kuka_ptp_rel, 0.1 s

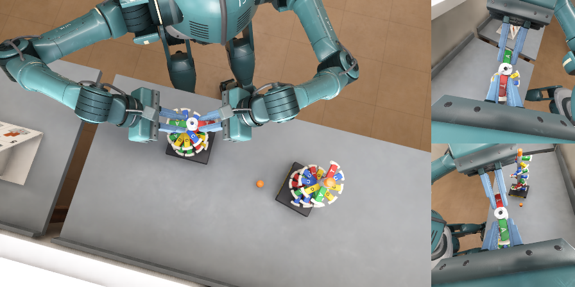R joints 121 69 -91 111 -46 71 -28, 402 -180 375, 18 70 -69, 97 -26 -2, 20. L joints 88 7 -52 82 -75 84 -26, 418 -121 372, -18 -72 -67, -97 25 -1, 15. Torso joints 339. Base. Camera 618 -155 1110, -19 6 -98, 26 97 1

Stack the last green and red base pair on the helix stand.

R: GRIP(29.9)
L: GRIP(0.0)
